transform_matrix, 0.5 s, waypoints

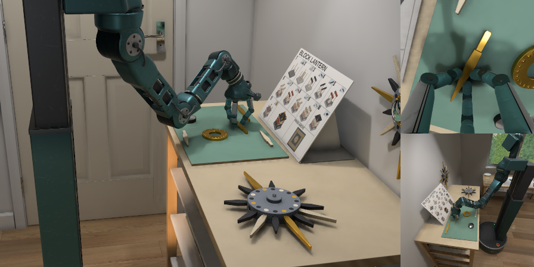R 508 272 23, 1 1 -100, -100 0 -1, 17, tips 0 -19 153, 13 7 152, -14 8 152. Base. Camera -35 -1490 742, 21 90 -39, 98 -22 2
matrix: 0.002 -1.000 0.008 0.508 -1.000 -0.002 0.006 0.272 -0.006 -0.008 -1.000 0.023; gripper: 0.017; thumb: 0.000 -0.019 0.153; index: 0.013 0.007 0.152; middle: -0.014 0.008 0.152
base: 0.000 0.000 0.000

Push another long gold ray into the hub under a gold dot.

matrix: -0.165 -0.986 -0.009 0.517 -0.986 0.165 0.003 0.238 -0.001 0.009 -1.000 0.054; gripper: 0.002; thumb: 0.000 -0.015 0.151; index: 0.010 0.006 0.151; middle: -0.012 0.007 0.152
